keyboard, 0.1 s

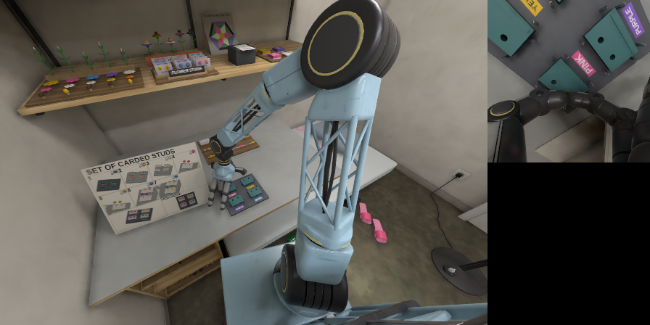R -91 687 478, -3 100 -8, -29 -9 -95, 0, tips 0 -14 158, 30 117 164, 0 10 160, -30 116 164. Base. Camera 1496, 0 72 69, 100 0 0

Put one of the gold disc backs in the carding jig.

> middle 0 2 0
